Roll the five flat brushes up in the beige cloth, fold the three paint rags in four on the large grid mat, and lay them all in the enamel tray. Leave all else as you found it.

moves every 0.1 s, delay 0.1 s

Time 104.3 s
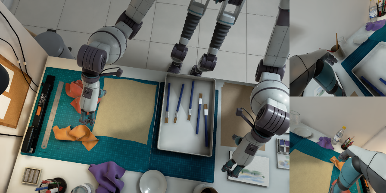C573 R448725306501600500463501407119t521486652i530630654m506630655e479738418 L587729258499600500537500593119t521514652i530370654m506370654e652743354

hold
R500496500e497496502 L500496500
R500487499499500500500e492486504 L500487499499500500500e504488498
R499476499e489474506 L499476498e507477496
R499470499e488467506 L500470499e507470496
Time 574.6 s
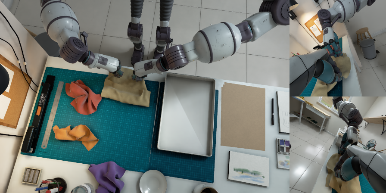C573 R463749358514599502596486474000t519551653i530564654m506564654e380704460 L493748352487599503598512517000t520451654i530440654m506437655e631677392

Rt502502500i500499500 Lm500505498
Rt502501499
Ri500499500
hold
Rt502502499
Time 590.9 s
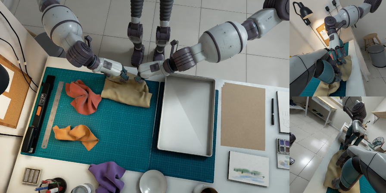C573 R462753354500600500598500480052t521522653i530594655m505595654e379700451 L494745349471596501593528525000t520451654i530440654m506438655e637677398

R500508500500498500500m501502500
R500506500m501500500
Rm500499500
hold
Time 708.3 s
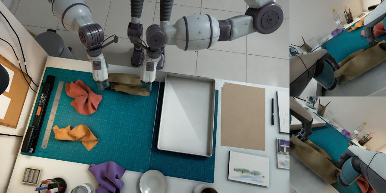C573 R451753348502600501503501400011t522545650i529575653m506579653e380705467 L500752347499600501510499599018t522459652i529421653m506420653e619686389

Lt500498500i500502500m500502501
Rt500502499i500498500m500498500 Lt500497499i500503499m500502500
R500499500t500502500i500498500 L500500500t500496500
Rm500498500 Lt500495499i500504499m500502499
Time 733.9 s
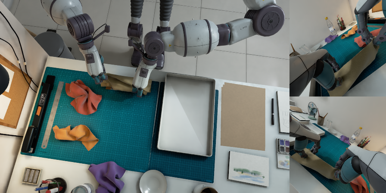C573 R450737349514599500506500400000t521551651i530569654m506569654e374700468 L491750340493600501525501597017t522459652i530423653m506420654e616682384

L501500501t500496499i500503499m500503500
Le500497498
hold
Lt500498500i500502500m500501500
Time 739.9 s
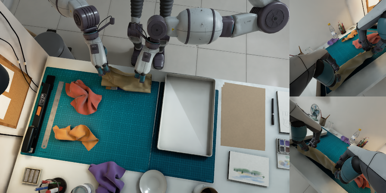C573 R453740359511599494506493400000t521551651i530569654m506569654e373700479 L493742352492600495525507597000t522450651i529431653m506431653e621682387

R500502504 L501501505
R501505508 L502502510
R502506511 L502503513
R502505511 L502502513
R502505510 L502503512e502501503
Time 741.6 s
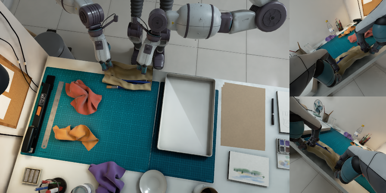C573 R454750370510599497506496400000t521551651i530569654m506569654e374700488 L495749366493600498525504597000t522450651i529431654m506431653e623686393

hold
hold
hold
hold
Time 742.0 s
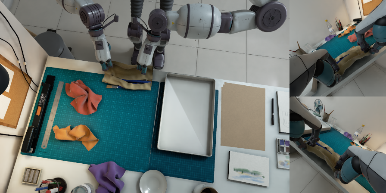C573 R454750370509600497506496400000t521551651i530569654m506569654e374700487 L495749366493600499525503597000t522450651i529431654m506431653e623686393

hold
hold
hold
hold
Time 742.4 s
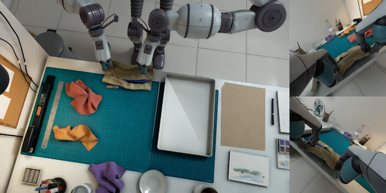C573 R454750370509600497506496400000t521551651i530569654m506569654e374700487 L495749366493600499525503597000t522450651i529431654m506431653e623686393

hold
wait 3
R500502499501500500500
R500505498502500501500
R500507497502500501500
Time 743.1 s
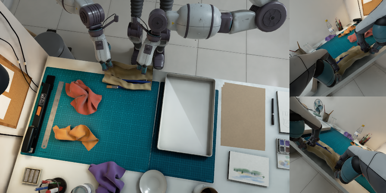C573 R454750370509600497506497400000t521551651i530569654m506569654e374700487 L495749366493600499525503597000t522450651i529431654m506431653e623686393

R500506497502500501500t501504499i500496499
Rt501502500i500497499
Ri500498499m499500500
R501501500t501499500i500500499m499501500
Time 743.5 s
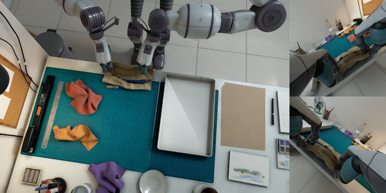C573 R454752369507600500506499400000t521551651i530569654m506569654e375701485 L495749366493600499525503597000t522450651i529431654m506431653e623686393

Rt500495501i500503500m500503500
Rt500492502i500505501m500505501
Rt500493502
Rt500495501
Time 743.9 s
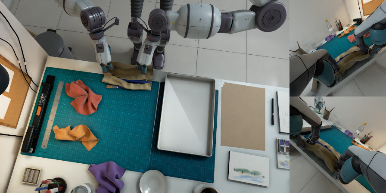C573 R454752369507600500506500400005t521546652i530571654m506572654e375702485 L495749366493600499525503597000t522450651i529431654m506431653e623686393

Rt500497500i500502500
Rt500496500i500503500m500503500
Ri500503500
hold
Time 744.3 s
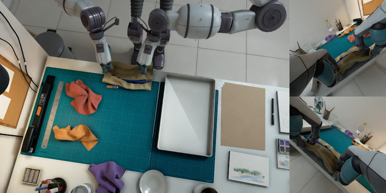C573 R454752369507600500506500400013t521541653i530575654m506575655e375702485 L495749366493600499525503597000t522450651i529431654m506431653e623686393

Rt500499500m500501500
Rt500497500i500503500m500503500
Ri500503500m500503500
Rt500497500
R500499500
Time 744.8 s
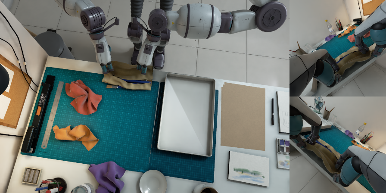C573 R454752369507600500506500400021t521537653i530579654m506579655e375702485 L495749366493600499525503597000t522450651i529431654m506431653e623686393

R500494499t500498500i500502500m500502500
R499489497500500501500
R499487495500501501500t500498500i500502500m500502500
R500486495500501501500
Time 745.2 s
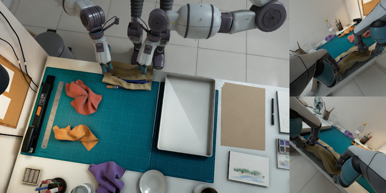C573 R454750369507600500506500400026t521535653i530581654m506581655e375701484 L495749366493600499525503597000t522450651i529431654m506431653e623686393

R500486495500501501500t501498500i500502500m500502500
R500487494
R499491487500501501500t500497500i500503500m500503500
R498493479500502502500t500499500i500501500m500501500
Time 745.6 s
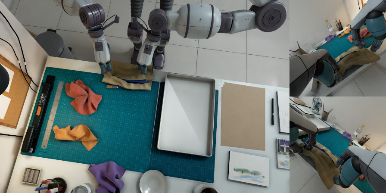C573 R454745367506600500504500400029t521533653i530583654m506583655e375702481 L495749366493600499525503597000t522450651i529431654m506431653e623686393

R498495475t500496500i500504500m500504500
R498495474500502502500t500498500i500501500m500501500
R498495474500502502500t500495500i500504500m500504500
R498495475500502502500t500499500i500501500m500501500e507503476
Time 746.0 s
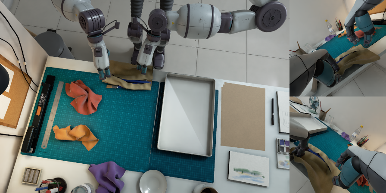C573 R453742357503600500502500400036t521530653i530586654m506586655e379704473 L495749366493600499525503597000t522450651i529431654m506431653e623686393

R498495475500502502500t500496500i500504500m500504500
R498496476500502502500t500495500i500505500m500505500
R499498484
hold
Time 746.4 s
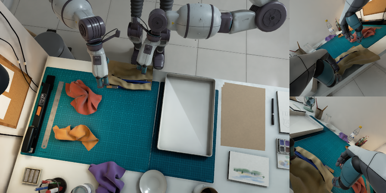C573 R452741347501600501499501400044t521526653i530590654m505590655e382706463 L495749366493600498525503597000t522450651i529431654m506431653e623686393

hold
hold
hold
hold
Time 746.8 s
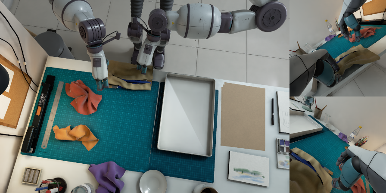C573 R452740345500600500499500400049t521523653i530593654m505593655e383706462 L495748366493600499525503597000t522450651i529431654m506431653e623686393

hold
Rt500498500i499502500
Rt500491501i498511502m501488494
Rt500480502i495522502m501473475
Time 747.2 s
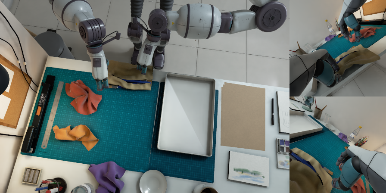C573 R452740345500600500499500400049t521523653i530593654m505593655e383706462 L495749366493600499525503597000t522450651i529431654m506431653e623686393

Rt500470500i493531499m502465453
Rt501476498i494521497m502476448
Rt500483497i496514497m502489470
Rm501497489
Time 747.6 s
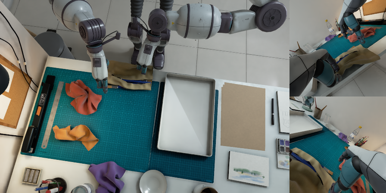C573 R452740345500600500499500400071t521498655i524621655m507559618e383706462 L495749366493600499525503597000t522450651i529431654m506431653e623686393

Rt500495499m500500495
hold
hold
R500502499t500502501i500496502
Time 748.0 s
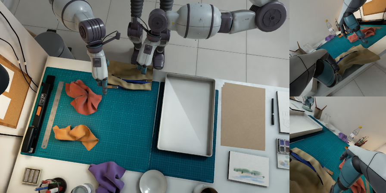C573 R452740345500600500499500400085t521486652i522629653m508554595e383706462 L495749366493600499525503597000t522450651i529431654m506431653e623686393

R500504497t500506502i500494502
R500505497t500506502i500491502
R500505497t500505501i500492501
R500505497t500507500
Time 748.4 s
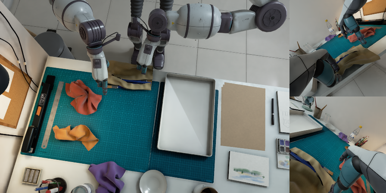C573 R452741345500600500499500400079t521489653i522624654m508555593e383706462 L495749366493600499525503597000t522450651i529431654m506431653e623686393

R500505497t500509500i500496500
R500505497t500508499i500494499
R501505497t500507499i500491500
R501505497499501500500t500508500i500490500
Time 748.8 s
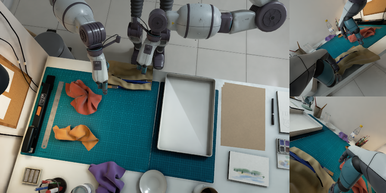C573 R452743343500600500499500400065t522499654i522616655m508555593e384707461 L495749366493600499525503597000t522450651i529431654m506431653e623686393

R501504497t500510500i500495500
R500505497t500509497i499494498
R499505497t501510490i500495495
R499505498t501509486i500494492
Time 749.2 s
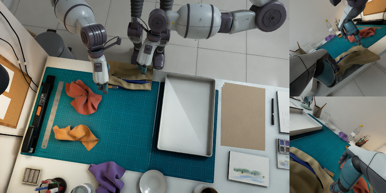C573 R453745342500600500498500400050t522510653i522606655m508555593e385708461 L495749366493600499525503597000t522450651i529431654m506431653e623686393

R500503499t501504492i501496492
R500503499t501503492i501496492
R500503499t502504492i502496492
R500503499t501505493i502496492
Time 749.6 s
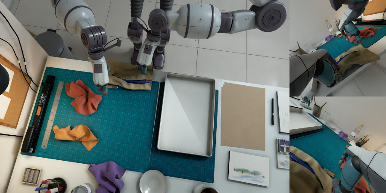C573 R452747341500600500498500400035t523520641i522597644m508555593e385708461 L495749366493600499525503597000t522450651i529431654m506431653e623686393

R500503499t500505496i501496493
R500503499i501496497
R500503500i501496499
R500503500t500501500i501495500
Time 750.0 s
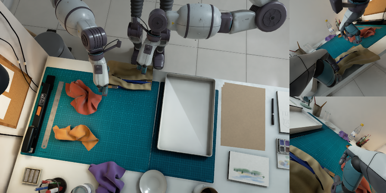C573 R452749341500600500498500400026t524526633i524592635m508555593e386708461 L495749366493600499525503597000t522450651i529431654m506431653e623686393

R500503499t500501500i500495500
R500503499t500504500i500496500
R500503499t500505500i500496500
R500503500i500496500
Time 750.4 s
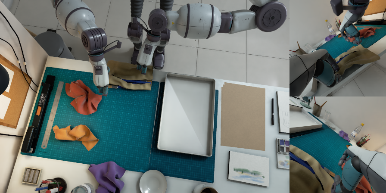C573 R452750341500600500498500400022t524528633i525586635m508555593e386709461 L495749366493600499525503597000t522450651i529431654m506431653e623686393

R500503500t500503500i500496500
R500503499t500503500i500496500
R500503499t500503500
Rt500503500
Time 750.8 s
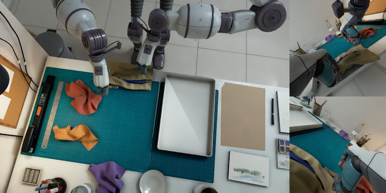C573 R452751340500600500498500400015t524533633i526581636m508555593e386709461 L495749366493600499525503597000t522450651i529431654m506431653e623686393

Rt500501500
Rt500501499i500497499m500500499
Rt500499500i500500499m501500500
Rt500500499i500499500
Rt500501500i500501500
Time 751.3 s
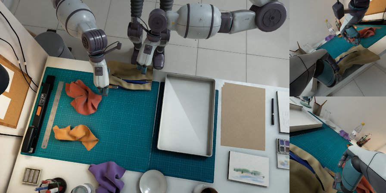C573 R452752340500600500498500400010t524535633i526579635m508555593e387709461 L495749366493600499525503597000t522450651i529431654m506431653e623686393

hold
Rm499500500
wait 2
R501505500
R502510500
R502513500
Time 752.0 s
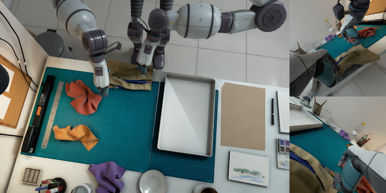C573 R452753340500600500498500400010t524536633i526579635m508554593e387709461 L495748366493600499525503597000t522450651i529431654m506431653e623686393

R501512500
R501509500
R500506500
R500505500
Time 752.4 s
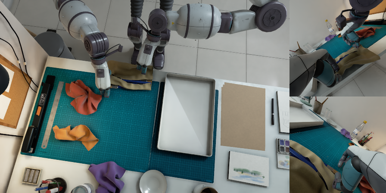C573 R453757340500600500498500400010t524536633i526579635m508554593e388710462 L495749366493600499525503597000t522450651i529431654m506431653e623686393

R499506501
R500506501
R500505500
R500505500t500500501i500499500
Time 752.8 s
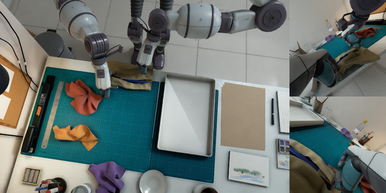C573 R453759340500600500498500400009t524537632i526579635m508554593e389711463 L495748366493600498525503597000t522450651i529431654m506431653e623686393

Rt500499501
Rt500501500i500497499m500500498
Rt500503500i500495498m500499496
Rt500504500i501494498
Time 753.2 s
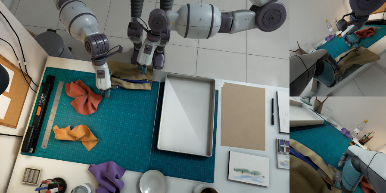C573 R453759340500600500498500400006t524540631i526578635m508554592e389711463 L495749366493600499525503597000t522450651i529431654m506431653e623686393

Rt501504500i501495498m500500496
Rt500501501i500498500m501500496
Rt500502501i500497500m501500496
Rt500501501i500499501m500500496
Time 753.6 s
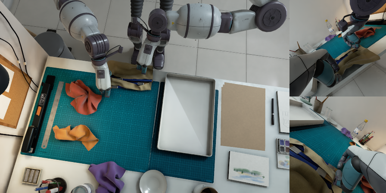C573 R453759340500600500498500400000t525544630i527572633m509554586e389711463 L495749366493600499525503597000t522450651i529431654m506431653e623686393

Rt500503500i500497500m500500496
Rt500502500m500500496
Rt500503500i500496499m500500496
Ri500498500m500501497
